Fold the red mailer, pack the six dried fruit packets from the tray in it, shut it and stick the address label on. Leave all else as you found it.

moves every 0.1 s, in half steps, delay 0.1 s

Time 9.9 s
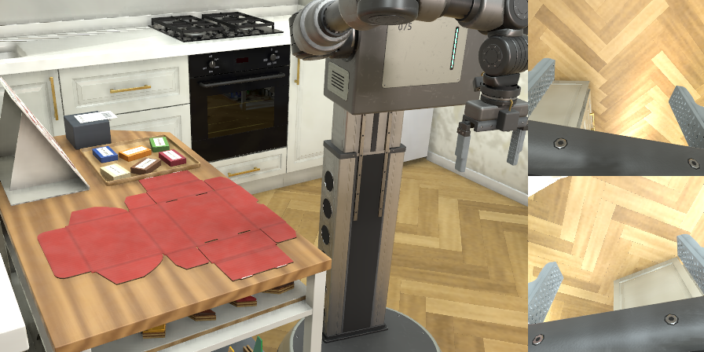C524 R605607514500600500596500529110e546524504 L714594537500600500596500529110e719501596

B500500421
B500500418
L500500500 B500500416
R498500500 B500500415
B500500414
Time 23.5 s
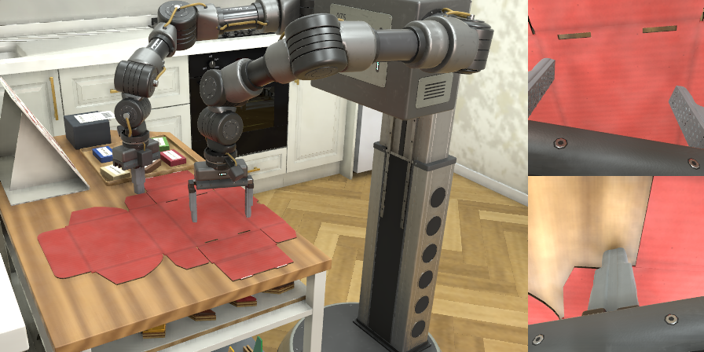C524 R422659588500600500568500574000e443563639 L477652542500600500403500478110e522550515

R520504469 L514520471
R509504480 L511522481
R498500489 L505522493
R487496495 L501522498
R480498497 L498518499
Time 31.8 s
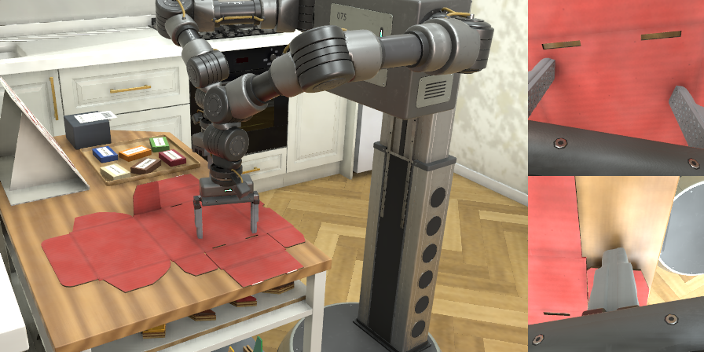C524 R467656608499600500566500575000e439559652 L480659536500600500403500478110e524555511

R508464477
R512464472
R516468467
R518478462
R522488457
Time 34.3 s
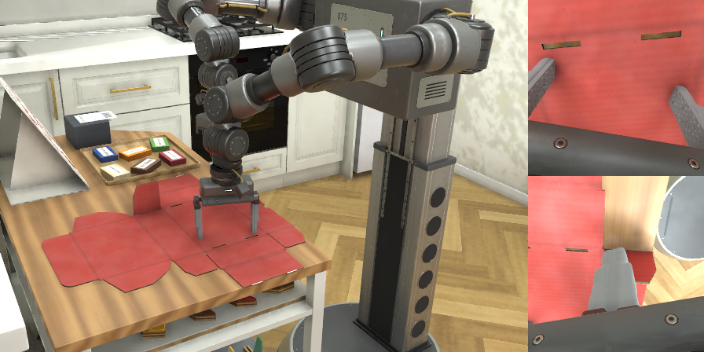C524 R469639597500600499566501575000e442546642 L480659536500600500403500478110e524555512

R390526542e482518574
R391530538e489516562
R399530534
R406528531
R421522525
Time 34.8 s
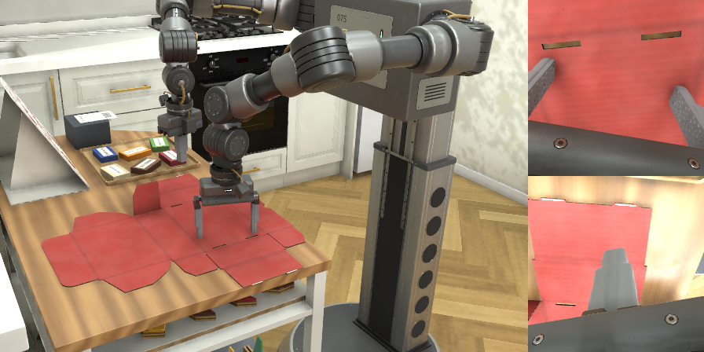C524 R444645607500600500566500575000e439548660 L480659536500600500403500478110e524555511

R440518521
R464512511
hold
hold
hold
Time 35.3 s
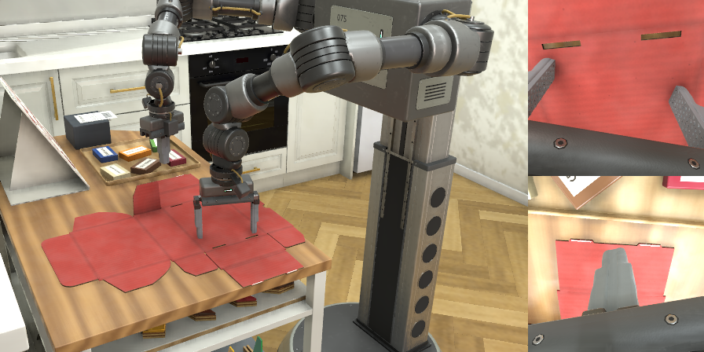C524 R434647611500600500566500575000e438550665 L480659536500600500403500478110e524555511

hold
R491526507
R486548516
R486560514
R492554504
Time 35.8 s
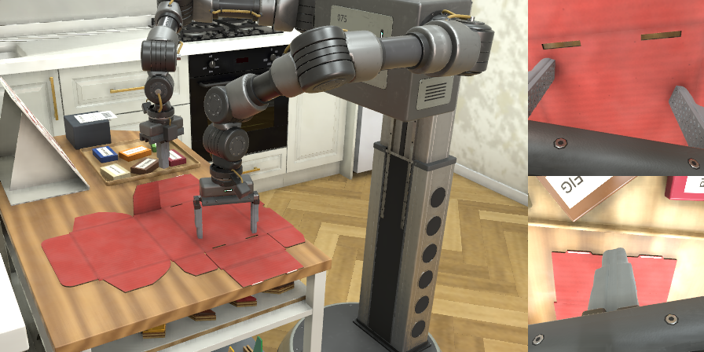C524 R433653613500600500566500575000e438553665 L480659536500600500403500478110e524555512

R498540495
R501526492
R501514490
R502506488
R505506487
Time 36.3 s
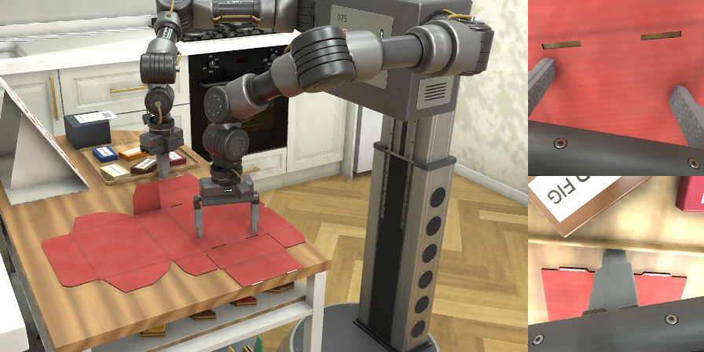C524 R433659613499600500566500575000e438558664 L480659536500600500403500478110e524555512

R505502487
R501496490
R499486491e501486498
R501474490e501474498
R503466486
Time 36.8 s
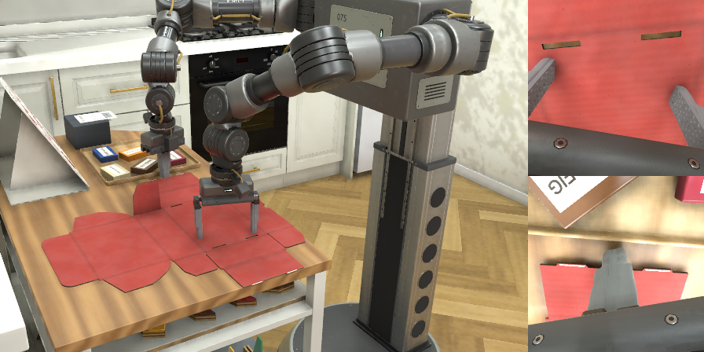C524 R434657612500600500566500575000e438557663 L480659536500600500403500478110e524555511

R507464481
R511460474
R514462467
R518466462
R523474453
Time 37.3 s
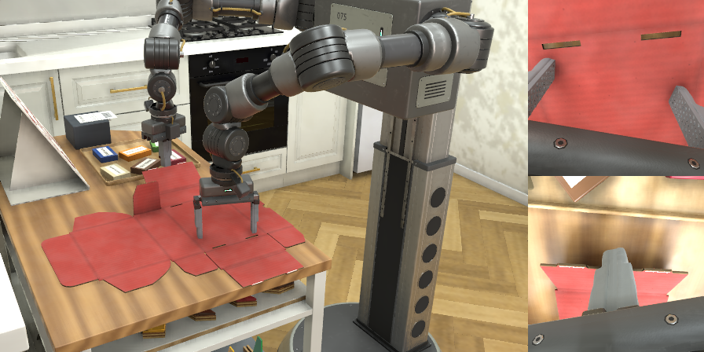C524 R436648609499600501567500575000e438551662 L480659536500600500403500478110e524555512

R529484442
R534500434
R536510434
R531514443
R526516452
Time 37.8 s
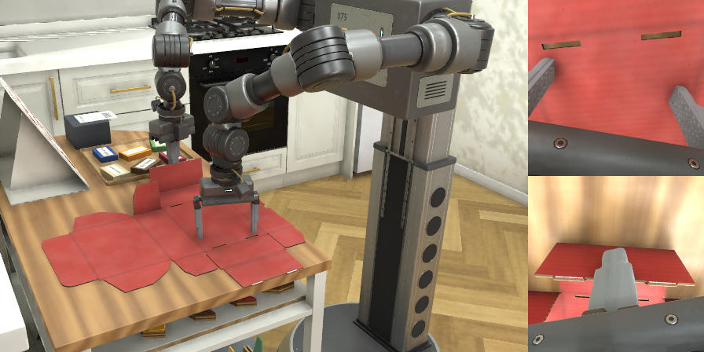C524 R443645596499600500566500575000e440549651 L480659536500600500403500478110e524555512

R520522461 L499526502
R517528464
R515534469e510518465
R511540474
R506542483
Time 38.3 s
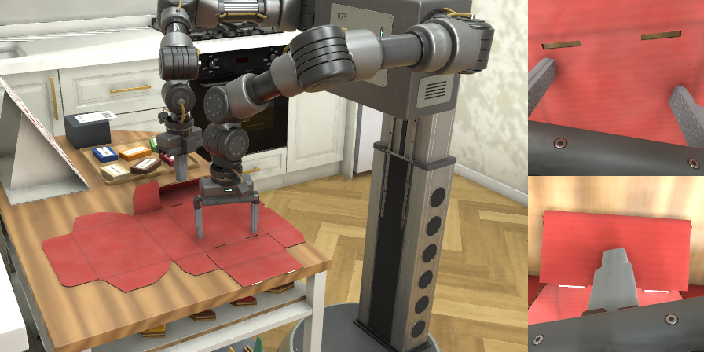C524 R449651588500600500566500575000e442553641 L480659536500600500403500478110e524555512

R501536492
R490498509
R480456527
R466440547
R456454563
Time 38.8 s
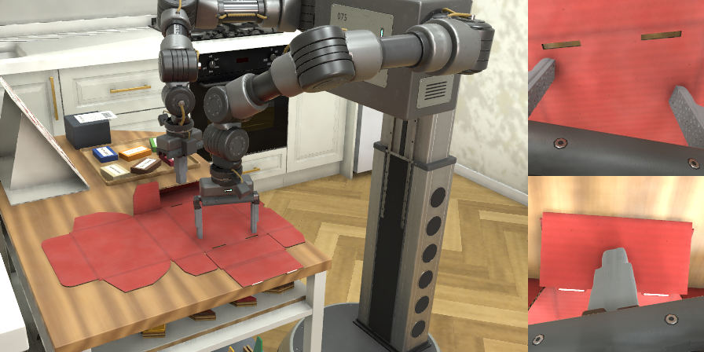C524 R448650589500600500566501575000e442554642 L480659536500600500403500478110e524555512

R452476570 L499526502
R453496566e489484568 L500526500
R470530542
R484554516
R494548500
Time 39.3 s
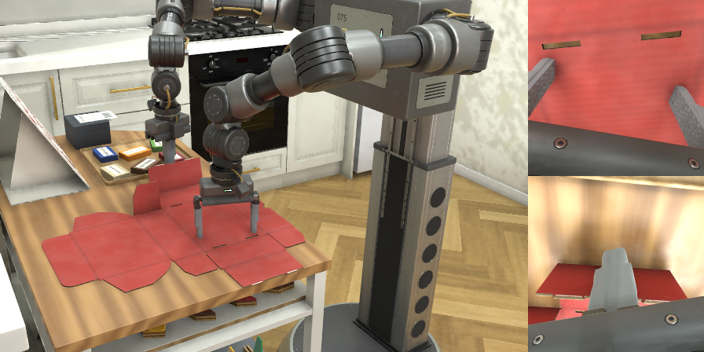C524 R439648604500600499566501575000e439549657 L480659536500600500403500478110e524555512

R497524497
hold
hold
hold
R501528490
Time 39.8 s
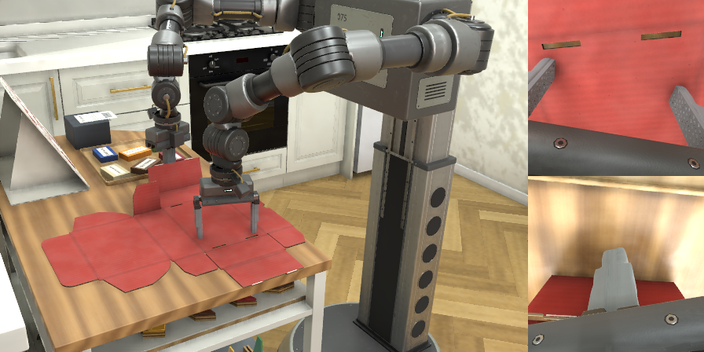C524 R439652604500600500566500575000e438553657 L480659536500600500403500478110e524555512

R507548481
R514546473
R516524466
R513508469
R511504476
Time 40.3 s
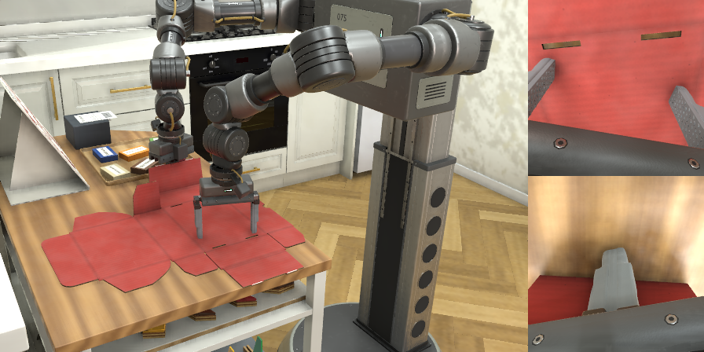C524 R442659599500600500566500575000e439559652 L480659536500600500403500478110e524555511

R505500487
R501498490
R501488492
R501478492
R504468489
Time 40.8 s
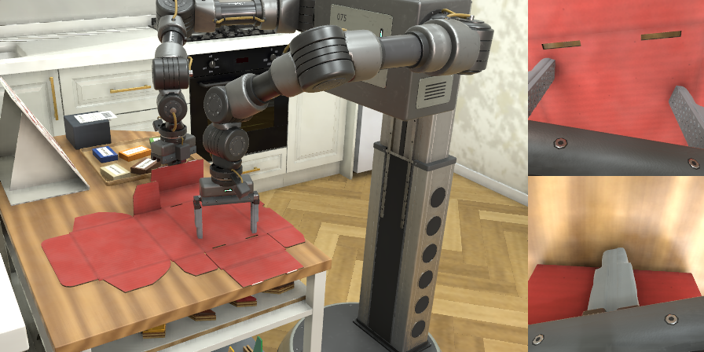C524 R443658597499600500567500575000e440558649 L480659536500600500403500478110e524555511

R506462483
R510458478
R511460474e505468485
R514466471
R514476471
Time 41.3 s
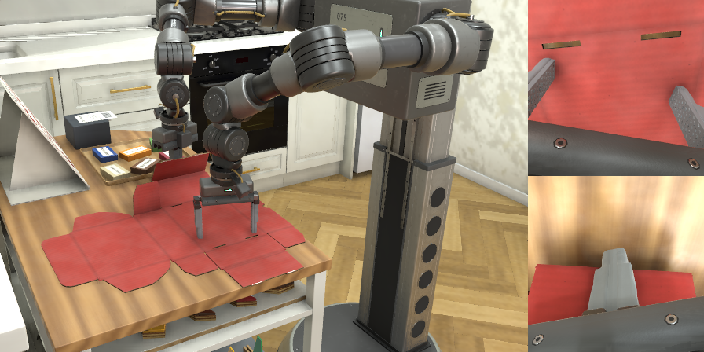C524 R445648594499600500567500575000e440552647 L480659536500600500403500478110e524555511

R511486474
R507494481
R496496499
R486492516
R472476537
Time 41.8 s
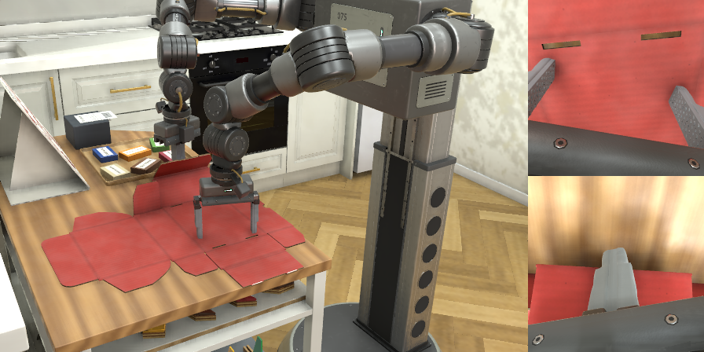C524 R446644592499600500566500575000e441549645 L480659536500600500403500478110e524555512

R469456544 L504520501500498500491
R481430523 L515486501
R504418489501500498514e512430502 L534452499500496500460
R533432448502500501512 L565438485499496502461
R558460419502500501523 L597452471499498502460e558452431
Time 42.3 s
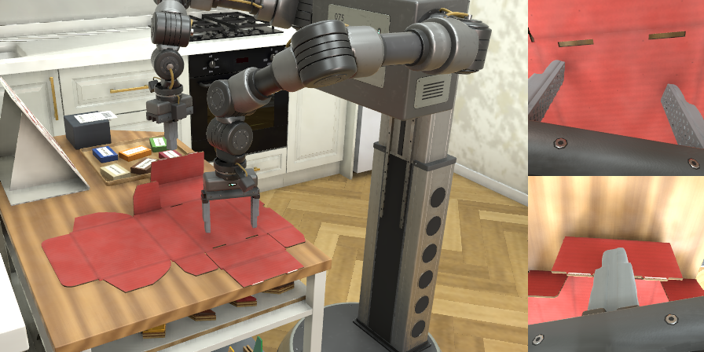C524 R442630596500600499566500575000e441540653 L483653537500600500403500476086e526552509

R568488403 L613470463500500500460e570464423
R562504403500500500528 L610480460501500498460e572470428
R555520411 L601484466501500498460e569478437
R551534423500500500528 L591486471501500498465e563482448
R538558448 L571496479
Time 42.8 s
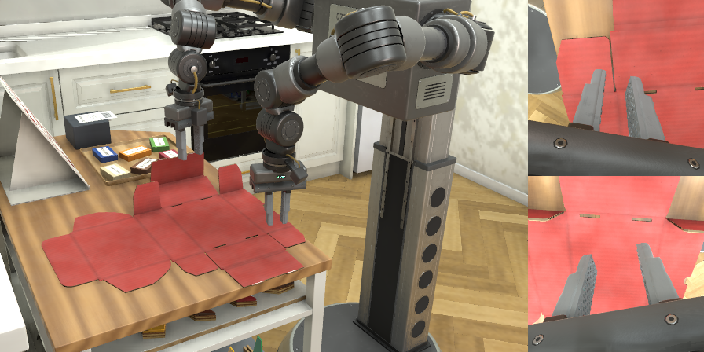C524 R457629573500600500566500575047e448537632 L509646528499600500403499476014e542543492

R521576469500500500527 L550508484
R507582487 L524512492
R499578497498500499518
R499570502 L499502502
R499562502498500499509
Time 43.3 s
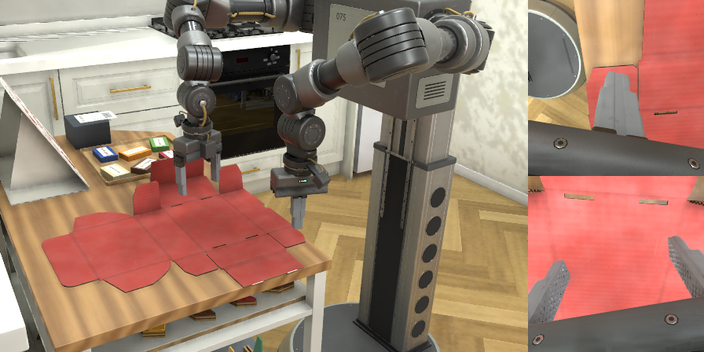C524 R462647567500600500566499575095e451549621 L517647525500600500403500476000e549543486

R502550501
R500542500499500502506
R500534500e505518493
R500530500e503514491
R500528500
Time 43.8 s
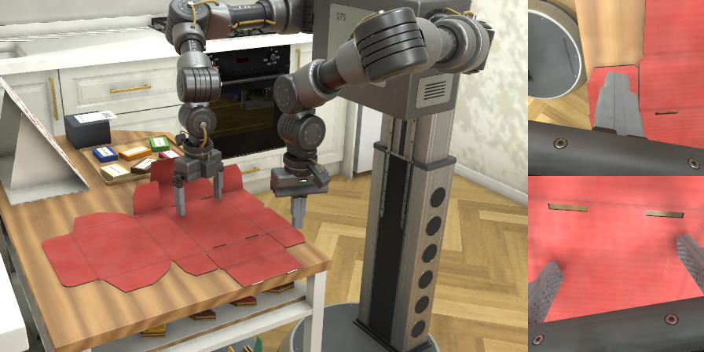C524 R462658568500600500566500575110e452558620 L518647525500600500403500476000e549543486

R502526501
R499526502
hold
hold
hold
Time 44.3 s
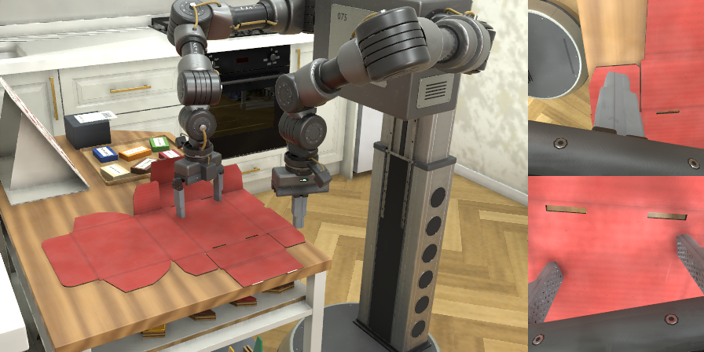C524 R462659568500600500566500575110e452559619 L518647525500600500403500476000e549543486

L496500499
hold
hold
L492502497
L491502497
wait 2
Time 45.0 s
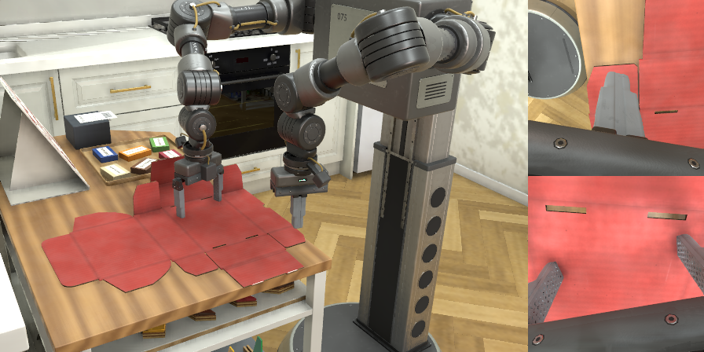C524 R462659568500600500566500575110e452559619 L517647525500600500403500476000e549543486

hold
L507524487
L514548479500498500500
L513560481
L503554491
L496538501
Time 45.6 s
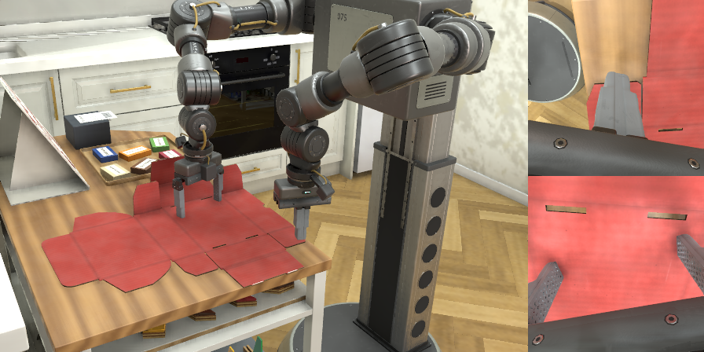C524 R462659568500600500566500575110e452559619 L520654523500600500403500475000e550549484

L492524506
L491512507e498518499
L491506507e497520501
L492502506e501512498
L492500506
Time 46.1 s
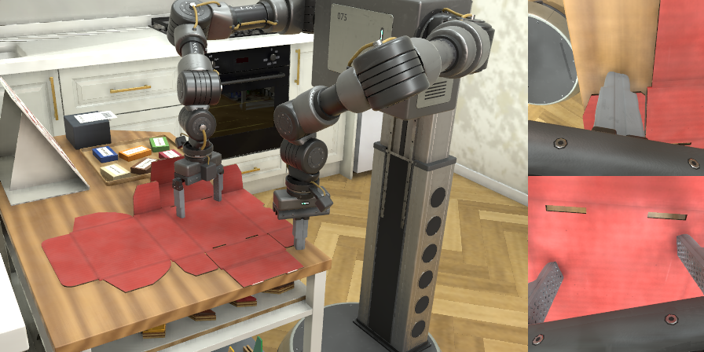C524 R462659568500600500566500575110e452559619 L519659524500600499403500475000e549555485

L492494506
L491486507
L490476509
L488468511
L486464514
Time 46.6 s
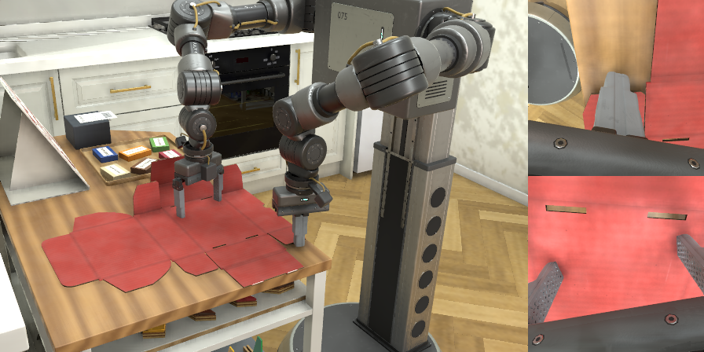C524 R462659568500600500566500575110e452559619 L519657524500600499403500475000e549554485

L483464519
L479466524
L477468530
L473476535
L471488539
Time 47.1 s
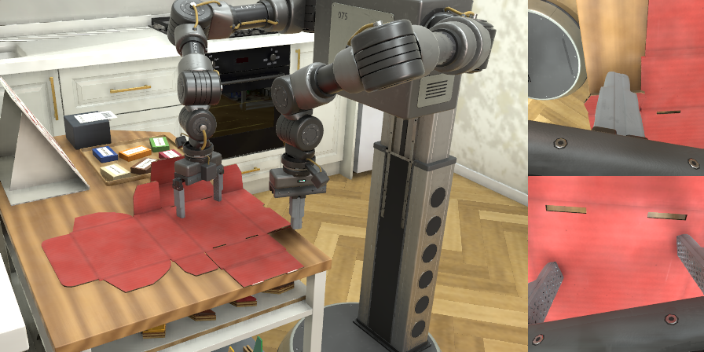C524 R462659568500600500566500575110e452559619 L517648528500600498403500475000e547547487

L468500544
L468506544
L470506542
L471506541e464500536
L471510541
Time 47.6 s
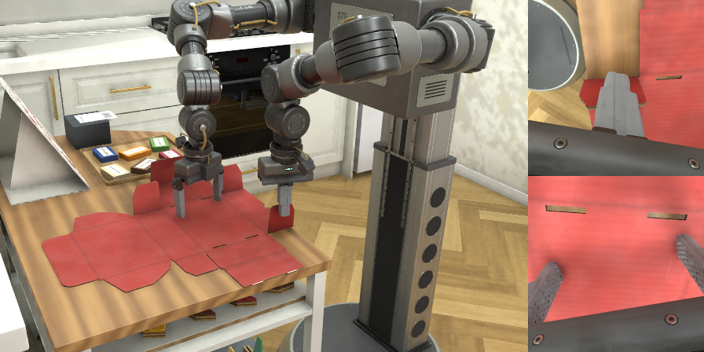C524 R462659568500600500566500575110e452559619 L510646538500600499403500475000e539547494

L471518539
L475528536
L477534528
L483538519
L486538514
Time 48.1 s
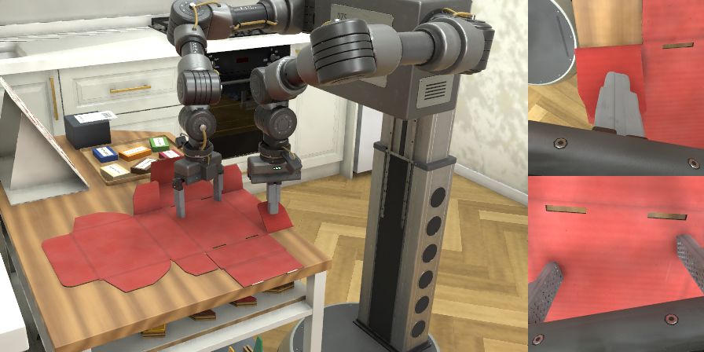C524 R462659568500600500566500575110e452559619 L505651547500600500403500475000e531551502

L490534509
L494524504
L500488494
L509450480
L518426460e536432464
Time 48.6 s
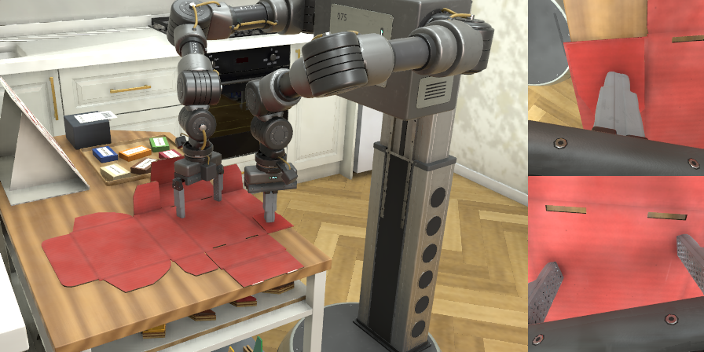C524 R462659568500600500566500575110e452559619 L504656549500600500403500475000e529555504

L526424444
L513436422
L488454407
L456480402
L431502408
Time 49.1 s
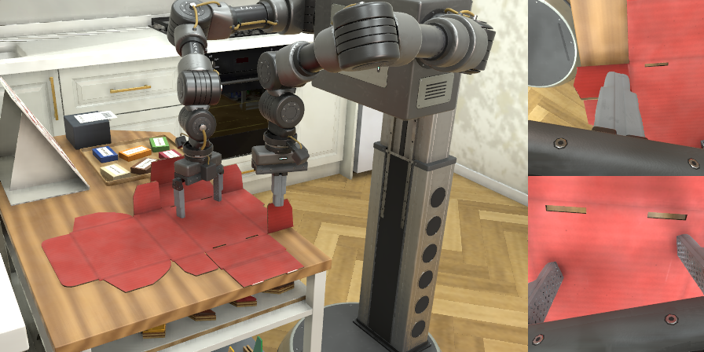C524 R462659568500600500566500575110e452559619 L507639535499600500403499475000e541541493

L418516414e492512504
L415520417e479510516
L415520417
L414522419
L419524424
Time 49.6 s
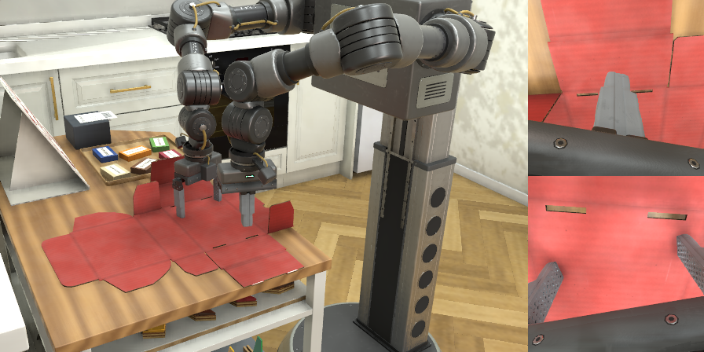C524 R462659568500600500566500575110e452559619 L489641513500600500403500475000e540543494

L426526433
L440524447
L455522461
L472516477
hold
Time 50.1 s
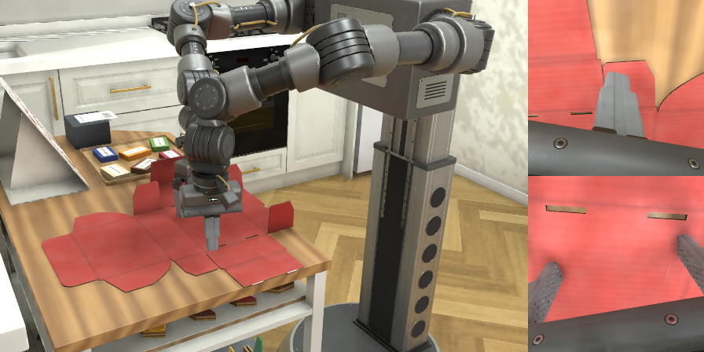C524 R462659568500600500566500575110e452559619 L474646498500600500403500475000e530551503

hold
hold
hold
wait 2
L496506499
hold
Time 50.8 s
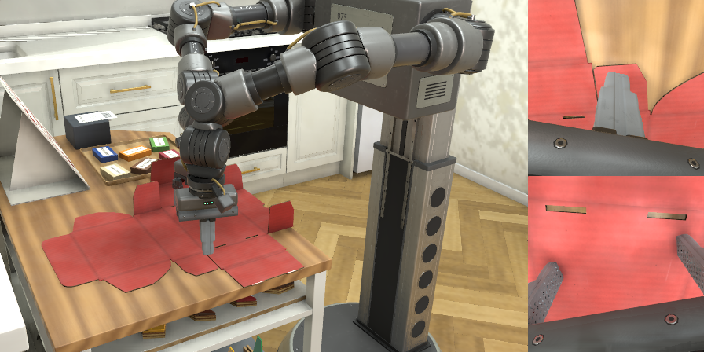C524 R462659568500600500566500575110e452559619 L473647498500600500403500475000e529552505

L496506499
hold
hold
L502528488
L508550477
L509562480
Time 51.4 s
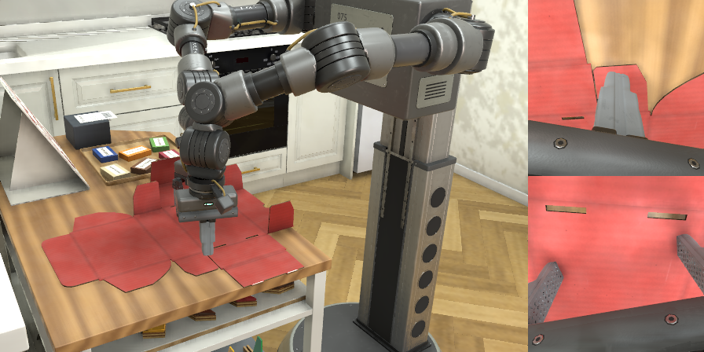C524 R462659568500600500566500575110e452559619 L473648497499600500403499475000e529553505

L501554490
L496540501
L494526504
L492512506
L491508507
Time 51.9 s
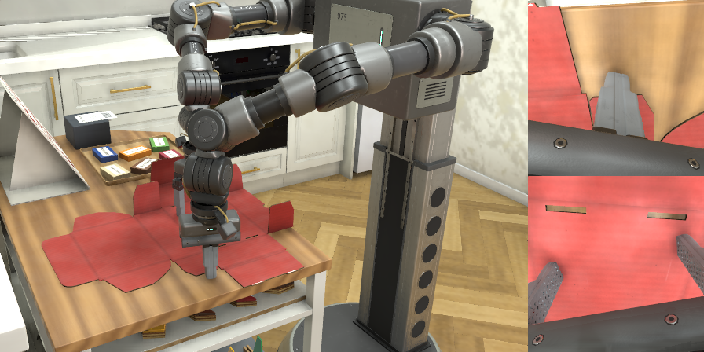C524 R462659568500600500566500575110e452559619 L474659495500600500403500475000e529561505

L490506509
L491502507
L492496506
L491488507
L490478509
